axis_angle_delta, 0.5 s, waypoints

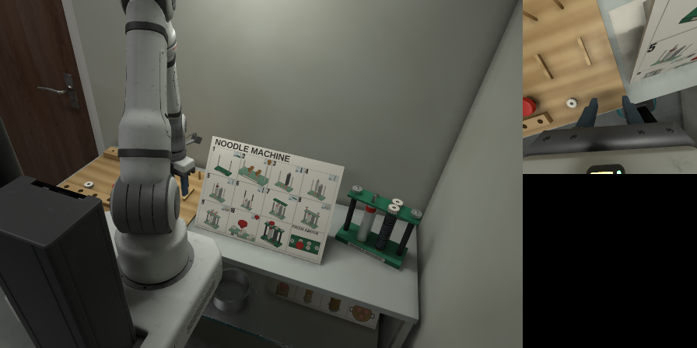R 385 140 127, 0 -1 -100, -25 -97 1, 44. Base. Camera -367 -355 814, 78 24 -57, 33 -94 6

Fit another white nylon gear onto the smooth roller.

position: -1.8 12.8 -7.7; rotation: 1.00 0.02 -0.04 0.5
